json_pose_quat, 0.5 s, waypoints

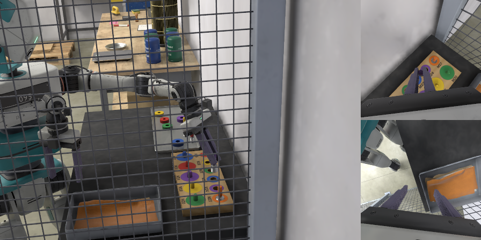R 420 -25 988, 0 0 -100, 88 47 0, 90. L 696 395 984, 45 12 -89, 25 -97 0, 14. Base. Camera 1691 -634 1756, -69 61 -40, 68 73 -5
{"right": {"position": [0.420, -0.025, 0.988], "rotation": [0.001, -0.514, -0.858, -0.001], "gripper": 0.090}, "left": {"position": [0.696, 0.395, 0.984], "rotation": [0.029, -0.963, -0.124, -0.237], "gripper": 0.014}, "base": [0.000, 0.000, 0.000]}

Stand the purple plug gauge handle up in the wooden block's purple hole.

{"right": {"position": [0.420, -0.025, 0.989], "rotation": [0.002, -0.514, -0.858, -0.001]}, "left": {"position": [0.718, 0.382, 0.947], "rotation": [0.024, -0.965, -0.102, -0.239], "gripper": 0.000}}
